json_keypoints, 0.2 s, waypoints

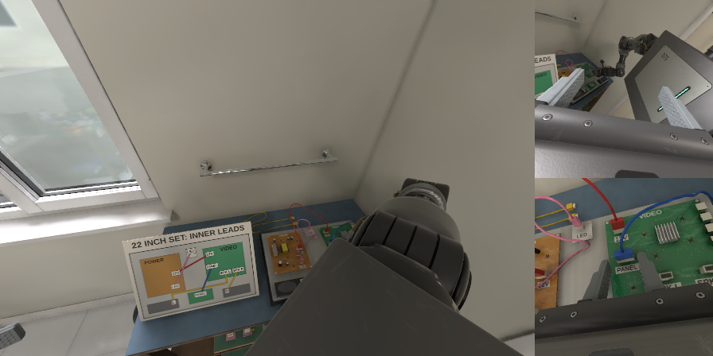R 202 -591 73, 63 -44 -64, -58 -82 0, 40. L 310 128 534, -26 -96 -7, -90 21 38, 110. Base. Head -46 38. Camera 111 -63 785, 55 -57 -61, -72 -70 0
{"right": {"points": [127.2, -538.1, 150.2, 219.5, -566.6, 72.9, 185.0, -615.6, 73.0]}, "left": {"points": [341.0, 243.2, 542.8, 251.4, 141.5, 559.4, 368.2, 113.7, 509.4]}, "base": [0.0, 0.0, 0.000], "head": [-0.798, 0.661]}

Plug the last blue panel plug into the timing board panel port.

{"right": {"points": [110.5, -528.8, 170.3, 203.0, -557.4, 93.4, 168.5, -606.5, 93.5]}, "left": {"points": [340.5, 243.8, 542.7, 250.9, 142.1, 559.3, 367.7, 114.2, 509.5]}}
